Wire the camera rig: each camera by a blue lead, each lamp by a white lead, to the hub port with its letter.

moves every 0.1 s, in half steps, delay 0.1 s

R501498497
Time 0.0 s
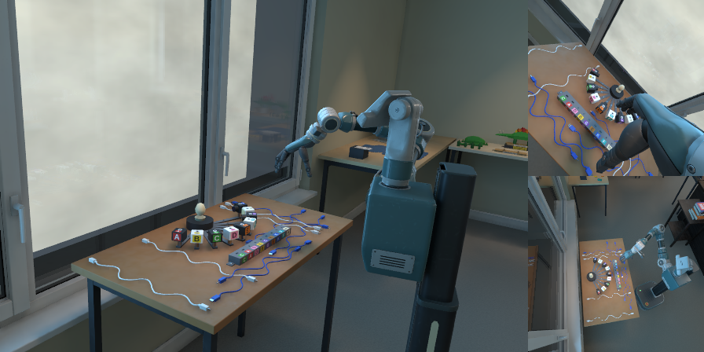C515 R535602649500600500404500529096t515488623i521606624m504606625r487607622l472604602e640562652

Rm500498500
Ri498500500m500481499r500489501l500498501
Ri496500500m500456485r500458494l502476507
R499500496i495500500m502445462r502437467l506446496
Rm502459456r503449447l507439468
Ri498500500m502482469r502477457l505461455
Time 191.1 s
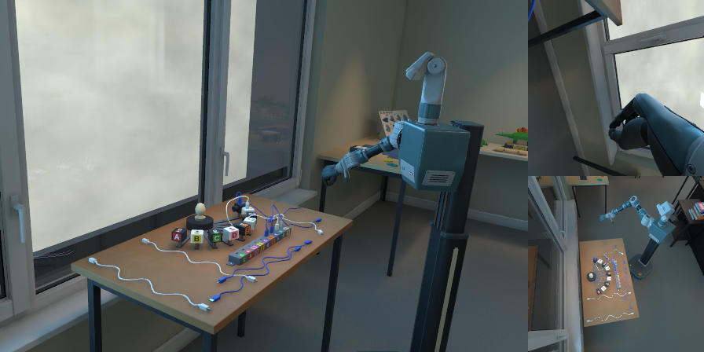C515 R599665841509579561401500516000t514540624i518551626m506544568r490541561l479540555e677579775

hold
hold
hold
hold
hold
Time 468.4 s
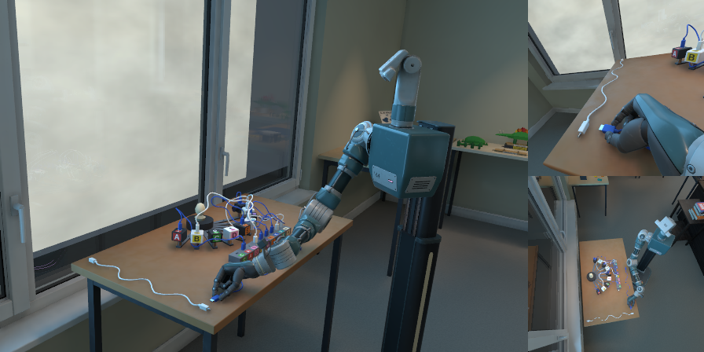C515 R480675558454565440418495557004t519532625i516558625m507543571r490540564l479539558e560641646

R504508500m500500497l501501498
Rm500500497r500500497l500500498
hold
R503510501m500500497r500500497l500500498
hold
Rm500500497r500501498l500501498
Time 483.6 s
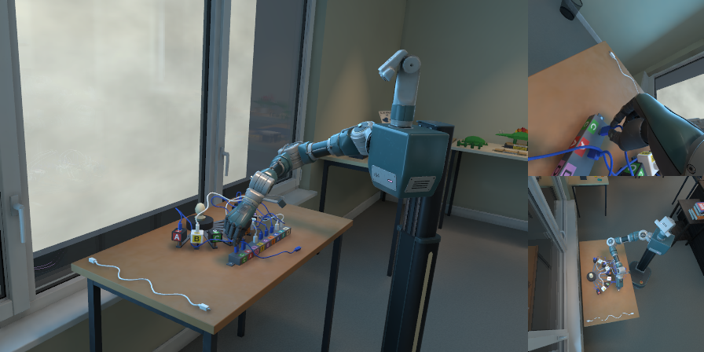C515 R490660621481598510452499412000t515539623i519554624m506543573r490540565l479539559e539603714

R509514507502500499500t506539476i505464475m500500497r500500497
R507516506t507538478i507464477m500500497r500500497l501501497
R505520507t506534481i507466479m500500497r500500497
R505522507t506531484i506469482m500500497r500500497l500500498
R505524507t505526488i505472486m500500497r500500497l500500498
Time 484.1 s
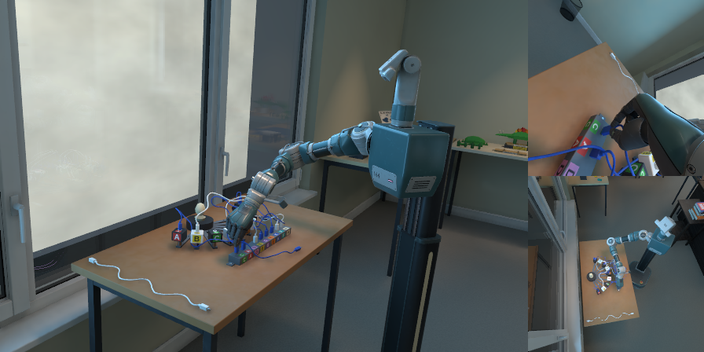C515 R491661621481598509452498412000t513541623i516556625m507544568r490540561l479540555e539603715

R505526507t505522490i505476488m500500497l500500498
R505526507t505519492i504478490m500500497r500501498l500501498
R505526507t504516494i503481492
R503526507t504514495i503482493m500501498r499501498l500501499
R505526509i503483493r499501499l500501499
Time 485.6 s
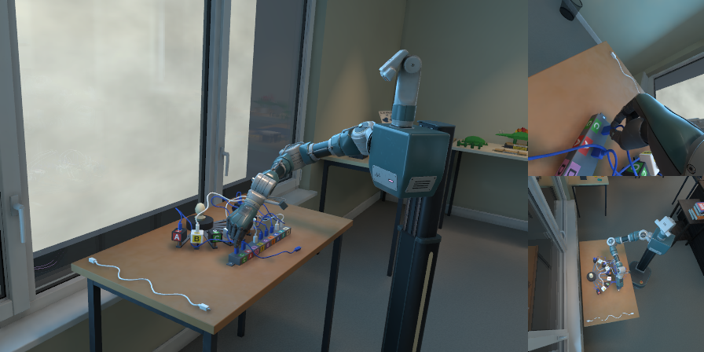C515 R491661621480598509452498412000t512541623i516555625m507545563r490543556l478541551e539603714

R504520505t505515494i503483493
Rt505514495i503485494
Rt504512496i502487495
Rt504511497i502488496
Rt504510497i502489496
Rt504509497
R503512501t504504499i501495498m500500502r500499502l500500501
R502506499t503493500i499506499m500500504r500499504l501498505
R503502497t502486501i498513500m500499509r500497507
Rt502485501i498514501r500498507l501498507
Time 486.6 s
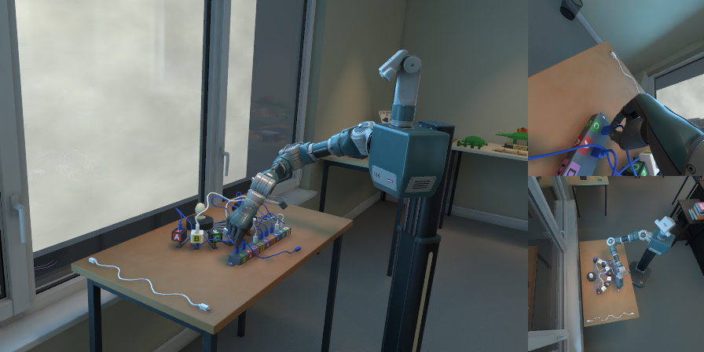C515 R491661621481598510452499412000t513539623i517556625m507545565r490542558l478541552e539603714

R504498499t502486501i499512501r500499505
R504492499t501495500i500504500m499500502r500500502l500500503
R504470499t500499500i500501500m499500502r500500502
R507446497500498500500t500502500i500499500r500500501
R511420496500488500500m500500501
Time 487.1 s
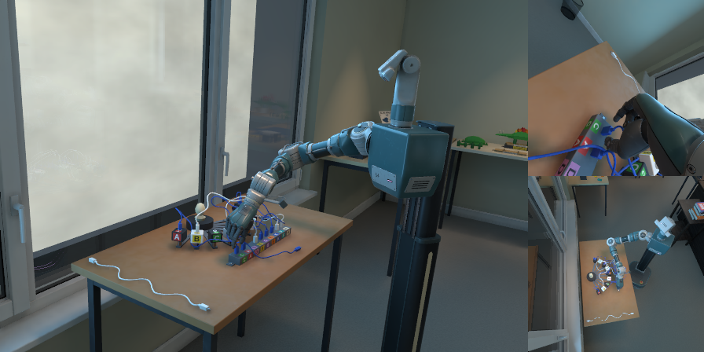C515 R491659621482598510452500412019t515523624i515570625m506544573r490540565l479539559e539603714

R518404497499478498500t500501500
R530406500499464496500
R541424502497454493500
R557450498498450490500
R571472490498450490500
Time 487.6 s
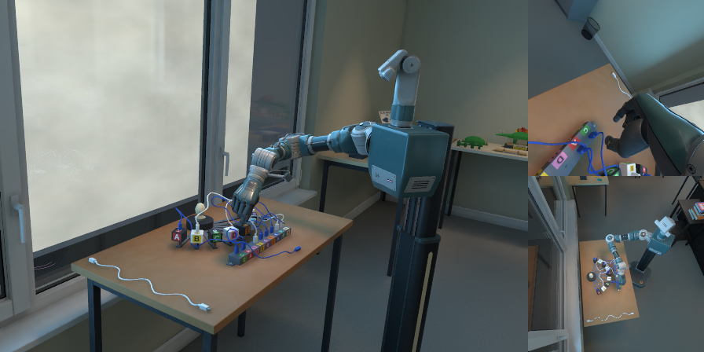C515 R497638621482598505474500403017t515525624i515570625m506543574r490540566l479539560e538593719

R590490483500450487500
R603500479501450485500e497498497
R614506474503452484500
R619508475504452482500
R611508482507454478500
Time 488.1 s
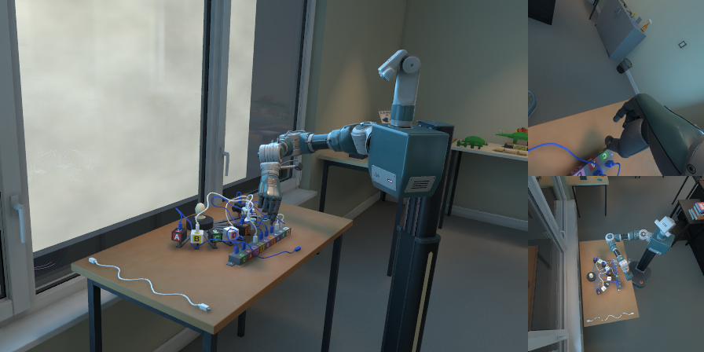C515 R521635617492600499519500402017t515525624i515570625m506543574r490540566l479539560e538591719

R593506493509456478500
R564502512512456474500
R535502532515458473500
R501504549521462471500
R477508558525466469500
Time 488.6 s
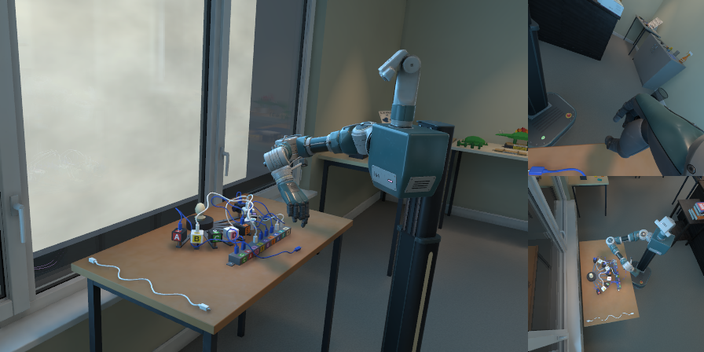C515 R542636619512599509557500418017t515525624i515570625m506543574r490540566l479539560e534595712

R465516560529470468500
R466530558531472469500
R481552546536476470500e481514454
R497572533536482471500e484528446
R510588522534486477500e493542447
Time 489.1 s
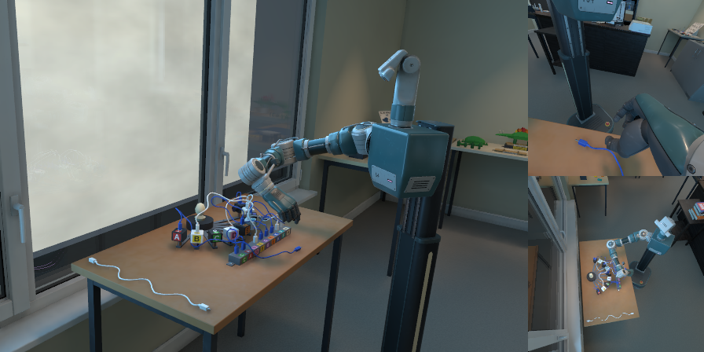C515 R535642635533586538577499436017t515525624i515570625m506543574r490540566l479539560e530597703

R516594515529490481500e501546451
R515580511519496489500
R510560509509498495500
R507532506
R504510500
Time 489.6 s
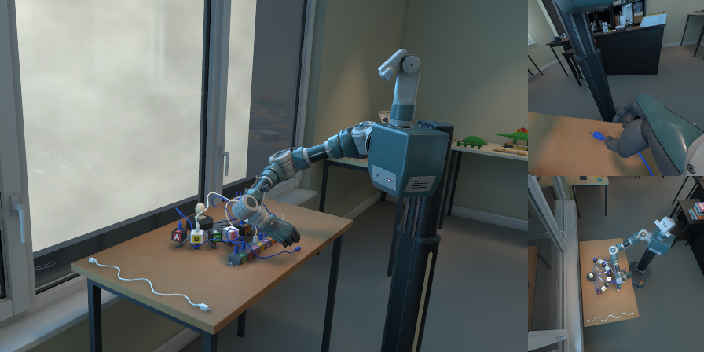C515 R538662640541570558582500442017t515525624i515570625m506543574r490540566l479539560e530607693

hold
hold
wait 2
R501498497
hold
hold
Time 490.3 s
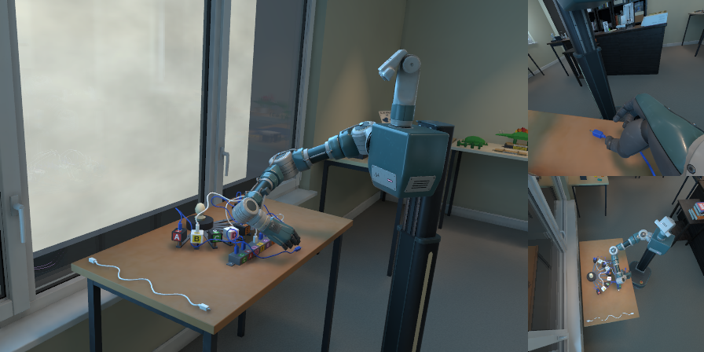C515 R538664640541571558582500442017t515525624i515570625m506543574r490540566l479539560e530607692

hold
R513510519500504500500
R524522536497508499500
R529530543496512495500
R526532535496512495500
R517530523497510497500
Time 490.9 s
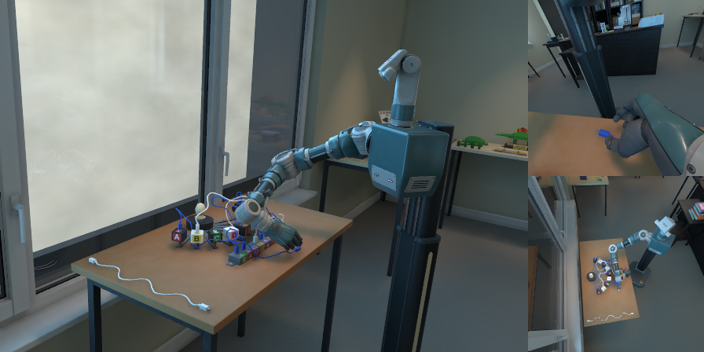C515 R542667645545571554579498438017t515525624i515570625m506543574r490540566l479539560e533608699

R511526511497506499500
R506522504499504498500
R504518500
R502514499
R502510499
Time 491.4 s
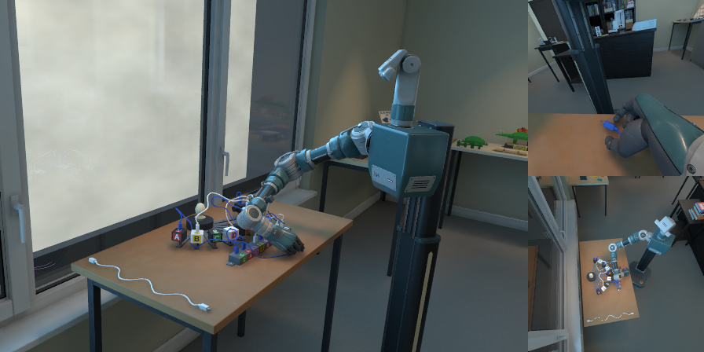C515 R544674649550570551575495434017t515525624i515570625m506543574r490540566l479539560e536611702

R502508499
Rt497500500
Rt496501500i500498500
Rt497509498i501490498m500500498r500500498l500500499
Rt498517495i502482495m500500497r500500497l501500497
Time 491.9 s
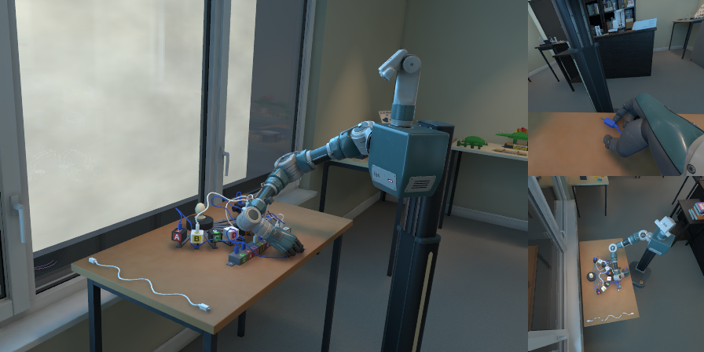C515 R544675648549571551575495434016t519525624i515570625m506543574r490540566l479539560e536611701

R505504502t499523493i503478493m500500497r500500497
Rt499518494i502484494m500500497r500500497l501501497
R503500503i502486495m500500497r500500497l501500497
R503502503t499516495i502485495m500500497r500500497
R503504503m500500497r500500497l500500498
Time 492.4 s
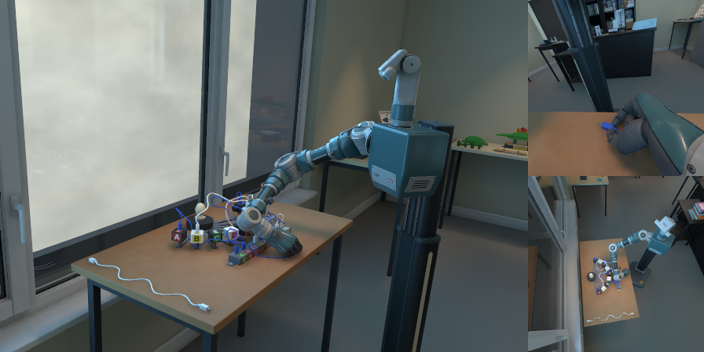C515 R544675649550571551575495434000t518536622i516558623m506543569r490540562l479540556e536611702

Rt499517494i502483494m500500497r500501497l500500498
Rt499518493i503482493m500500497
R503506503m500500497l500501498
Rm500501498r499501498
hold
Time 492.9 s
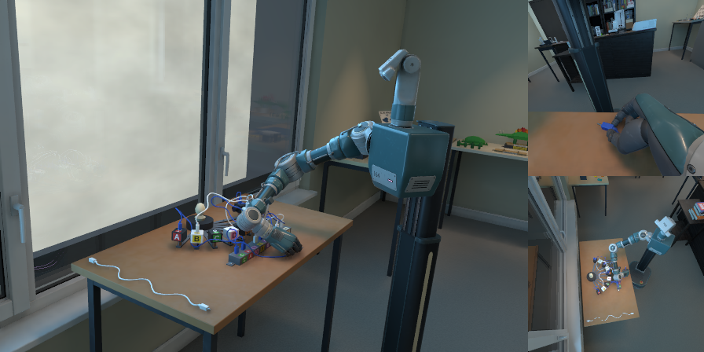C515 R544675649550571550575494434000t518537622i516558624m506544565r491541558l479540553e536611702

hold
R503482503499500503500m500501499r500502499l500501499
R501454502497502503500e496474523
R497420497494506507500t499515495i502484494e495456538
R492400495490512512500t499508498i501490497l500501500
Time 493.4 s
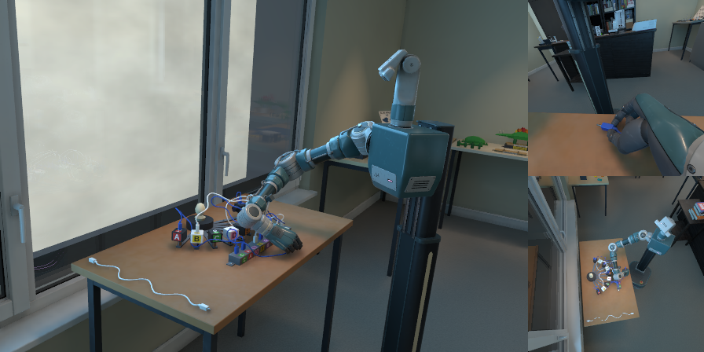C515 R544671649549572549575494434000t517537622i517558624m506545563r490543556l478541551e536609704

R483388489484520519500t500506499i501493498
R476390481479528525500t500509498i501490497
R467408470478532527500t501512496i502488495
R459430460479534529500t501514495i502485495
R453446454482534532500t501516494i503483493
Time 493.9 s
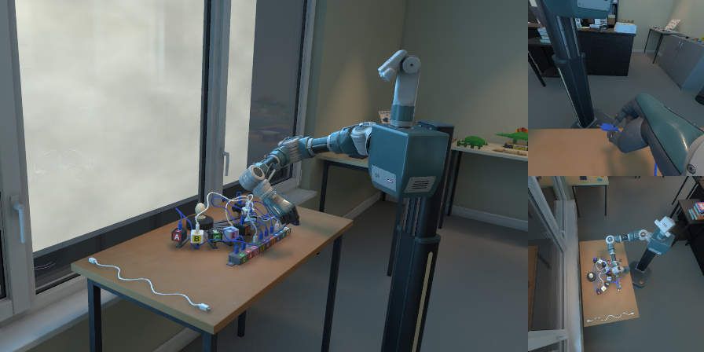C515 R538646645542586528561496421001t516536623i516559625m506545563r490543556l478542551e538595718

R452456452485536533500t501518492i503481492
R451466454487536535500t502519492i504480491e510476520
R450474457488536537500t502520492i504479491e508478516
R444480459491536538500e504482509
R438484459494536536500
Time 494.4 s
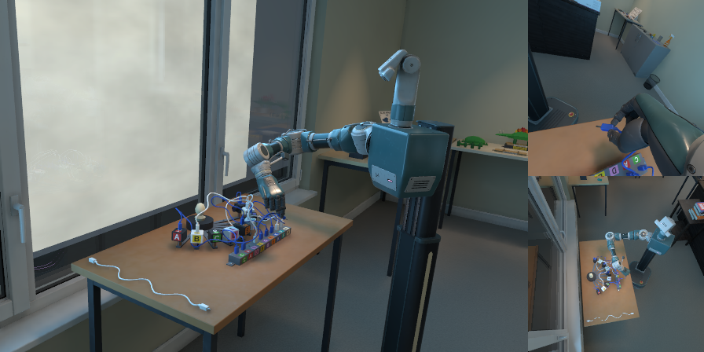C515 R524635632519598506534499406000t516537623i519558625m506545563r490543556l478542551e540589723

R430486462496536536500
R428488467499536537500
R430492479501538538500t506520493
R434496490505538537500
R440498510508538538500
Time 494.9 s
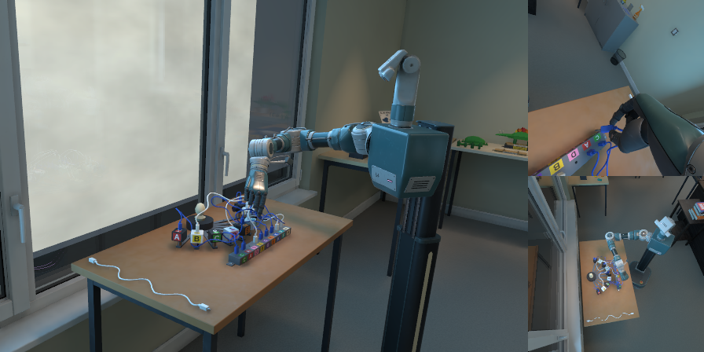C515 R504632623487599502501502400000t514538623i521558625m506545563r490543556l478542551e538587721

R441502526510538537500t507520492
R441506537511538536500
R436510541513538536500
R434510540516538532500
R434514540518540532500
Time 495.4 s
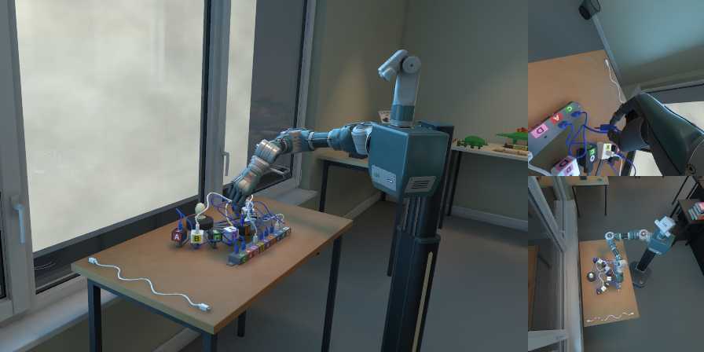C515 R486632630460590519466505406000t516537624i521558625m506545563r490543556l478542551e539588721

R441524543519540529500
R454538547521540526500t506520491i499479490
R470552545519536523500e494528479
R484560536515530518500e497530482
R495554521511520511500e498526484
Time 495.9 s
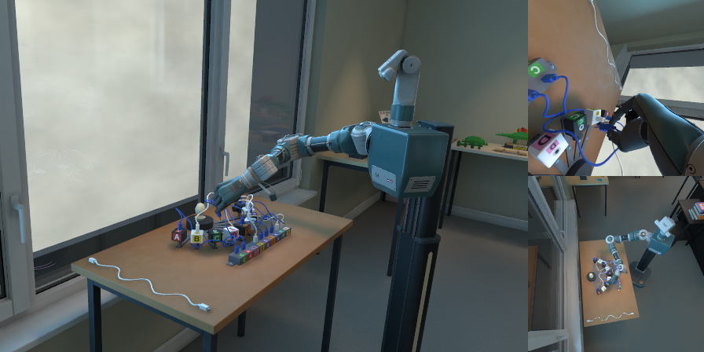C515 R471640643452573548434506425000t518537623i522558625m506545563r490543556l478542551e536595716

R501540508506510504500t505517493i497481491
R503518501t504510497i495488496
R504506500503500501500t502507498i496491497
Rt499508498i499492498
Ri501493497
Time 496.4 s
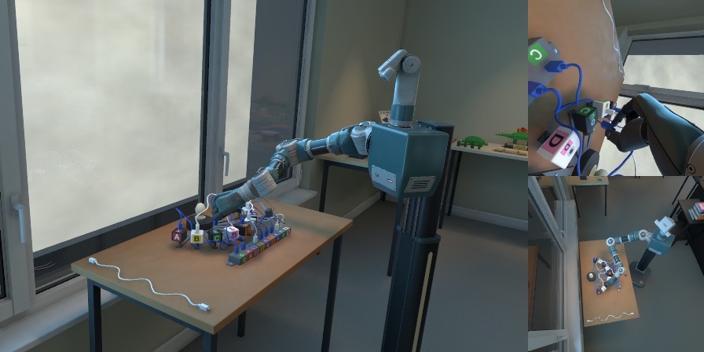C515 R470648646453568556427506432001t521536624i516558625m506545563r490543556l478542551e536599713

Rt497510497i501491497
hold
hold
hold
R501498497504498492500
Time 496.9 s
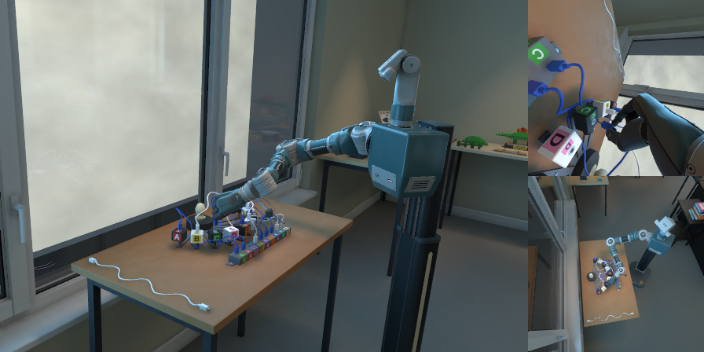C515 R470648646453568556427506431001t519537624i516559625m506545563r490543556l478542551e536599713

R500498496507494485500
R502498495510490481500
R502500495509490479500
R503500497509490479500t498509497i502489497
R501498497510492481500
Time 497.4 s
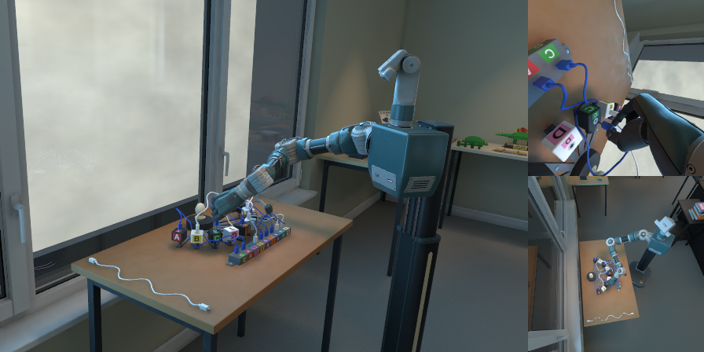C515 R470649645458570558433519428001t519537624i516559625m506545563r490543556l478542551e534597711

hold
R503498497
R504498499500500500500
hold
hold
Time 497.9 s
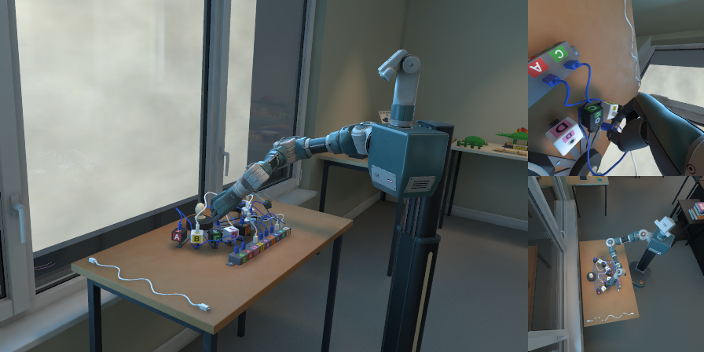C515 R470649645462571559438528427000t517537624i516559626m506545563r490543556l478542551e533596710

hold
R504500499495504508500
R504502500492508518500
R504502500489510523500
R504502500489512523500
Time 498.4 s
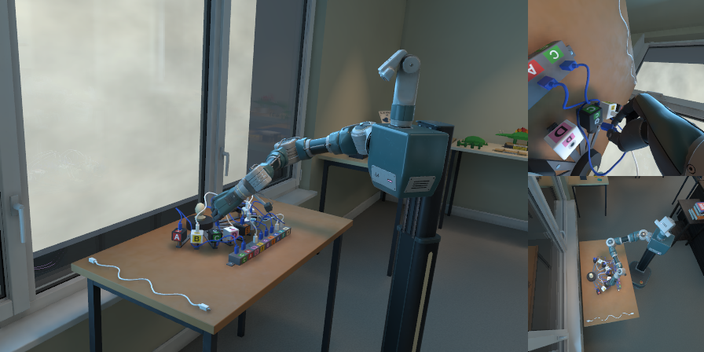C515 R470649645459570558433520428000t517537624i516559626m506545563r490543556l478542551e534597711

R506502500489512523500t498508497
R506502498491510521500
R504500499494506513500
R504498499498502505500
hold
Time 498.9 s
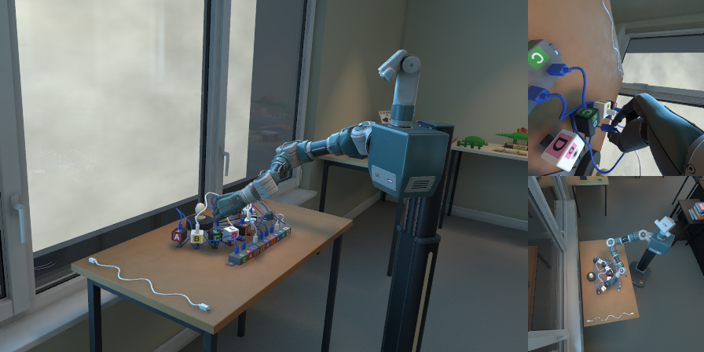C515 R471649645452568556426503433001t515536624i516559626m506545563r490543556l478542551e536601712

hold
R502500499
Rt501510497
R501500497499504503500
R498500494496508506500
R498502494496508506500
R499504496
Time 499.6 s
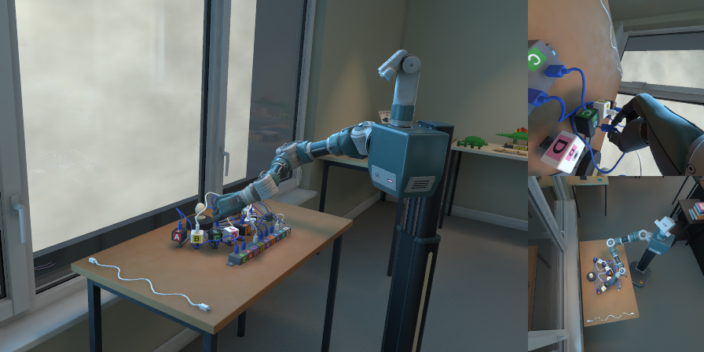C515 R470650645453568556424501435001t515536624i516559626m506545563r490543556l478542551e536602711

R498504501
R498502501
R498502501
R498500501
R498500501
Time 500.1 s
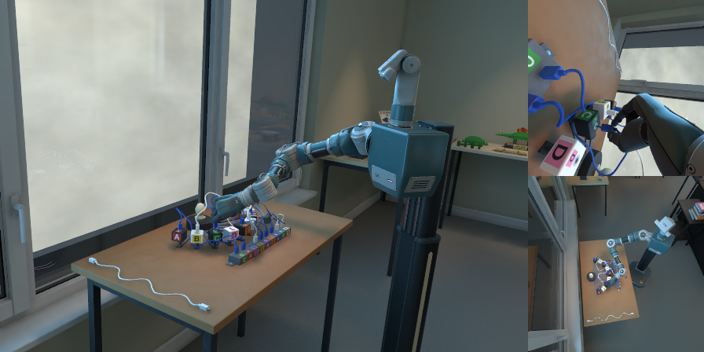C515 R469651645453568557423499437001t515536624i516559626m506545563r490543556l478542551e536603710

hold
R500500500
R500500500
hold
R503500497
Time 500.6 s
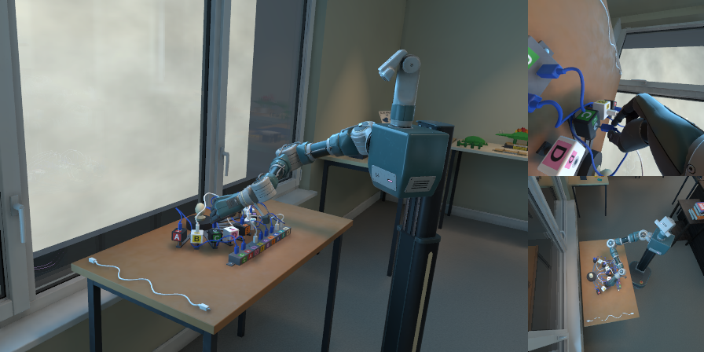C515 R468651645453568556423499437001t515536624i516559626m506545563r490543556l478542551e536603711

R505500496t502509497i501489496
R506500498
R506500500
hold
hold
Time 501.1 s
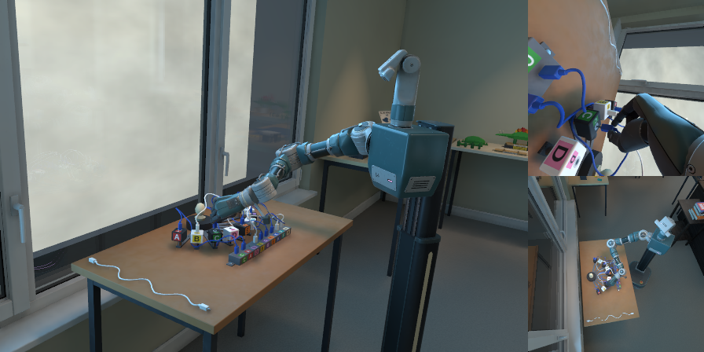C515 R469651645453568557423499437001t516536624i516558625m506545563r490543556l478542551e536603710

hold
R504504500t501512496i502488495
R505508502t501513496i502487495
R508512504t502514495i503486494
R508514504t503517494i503483493
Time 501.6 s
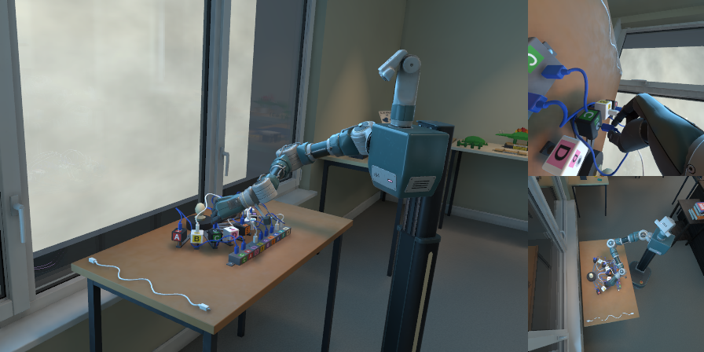C515 R469652645453568556423499437001t515536624i516558625m506545563r490543556l478542551e537603711

R506516504t504520493i504480492e501498502
R504516505t503523491i504477490
R504518505t504525489i504474488
R503518507t506527488i502471485
R505514507
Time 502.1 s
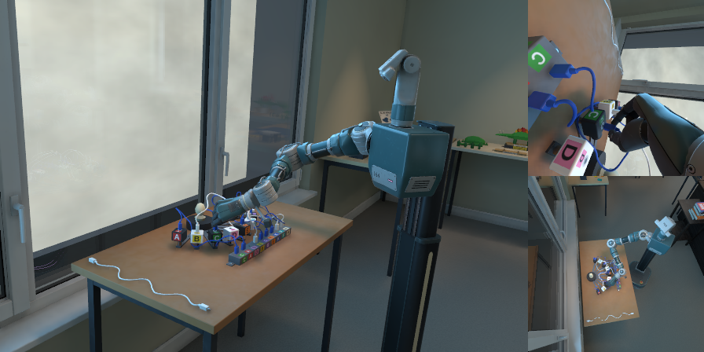C515 R470655646452568556423498437000t514537623i516558625m506545563r490543556l478542551e537603711

R509512507
R511510502
R511510500
R508510499
R506510498
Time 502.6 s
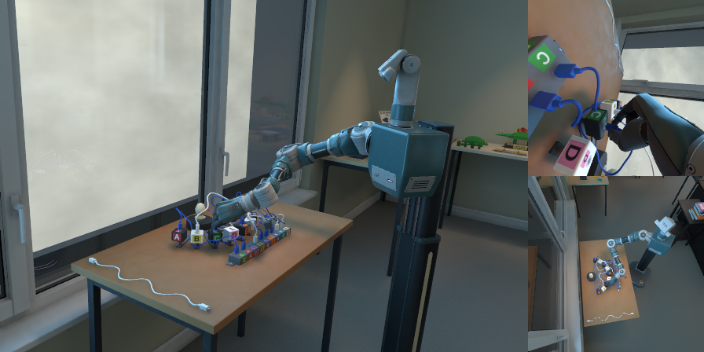C515 R470656646452568556423498436000t515538623i516559625m506545563r490543556l478542551e537604711

R503510501
R501508504
R502508506
R503506507
R505506507
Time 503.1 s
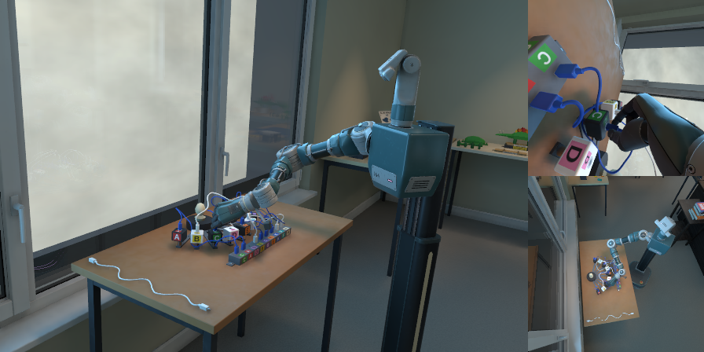C515 R470657646452568556423499436000t516538623i516559625m506545563r490543556l478542551e537604711

R506506504
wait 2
R503504501t503514495i503484494
R502504499t501500500i500499500
R502502499t500499500i500501500
R500500500t500499500i500501500
